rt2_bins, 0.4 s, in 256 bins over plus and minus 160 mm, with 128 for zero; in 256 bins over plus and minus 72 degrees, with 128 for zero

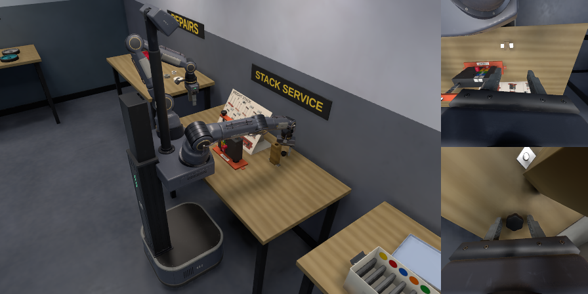R 683 -173 740, 0 0 -100, -72 70 0, 54. L 254 219 1059, 0 0 -100, 12 99 0, 56. Base. Camera -499 -1262 1897, 44 68 -58, 84 -54 0

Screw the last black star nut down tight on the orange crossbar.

0 128 128 128 128 128 128 190 128 128 128 128 128 128 125 128 128 128
